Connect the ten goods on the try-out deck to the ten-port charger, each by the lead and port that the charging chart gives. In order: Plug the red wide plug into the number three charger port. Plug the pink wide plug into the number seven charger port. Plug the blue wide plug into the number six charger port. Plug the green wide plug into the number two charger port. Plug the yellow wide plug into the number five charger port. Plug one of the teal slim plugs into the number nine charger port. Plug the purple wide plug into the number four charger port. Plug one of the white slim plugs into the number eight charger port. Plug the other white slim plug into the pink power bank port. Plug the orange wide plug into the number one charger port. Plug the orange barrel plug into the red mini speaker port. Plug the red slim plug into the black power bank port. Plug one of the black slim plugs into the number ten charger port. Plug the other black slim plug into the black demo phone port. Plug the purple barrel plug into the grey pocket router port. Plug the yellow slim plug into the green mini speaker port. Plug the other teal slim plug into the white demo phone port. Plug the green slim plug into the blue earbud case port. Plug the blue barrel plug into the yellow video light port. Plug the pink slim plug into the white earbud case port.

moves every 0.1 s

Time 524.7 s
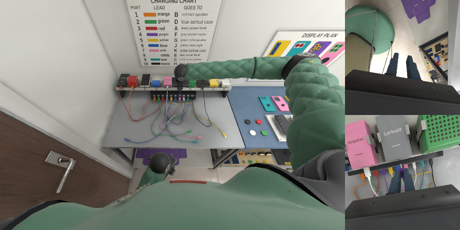C555 R511653417499592539600501500009e628571359 L498687287522597508563480575021e429676178 E491554

hold
hold
R498498503
R498498508
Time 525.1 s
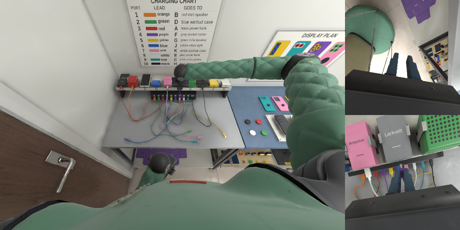C555 R511653418500592539600500500009e628572359 L498687287522597508563480575021e429676178 E491554

R499498509
R500499507
R499498506500500500500
R499498508
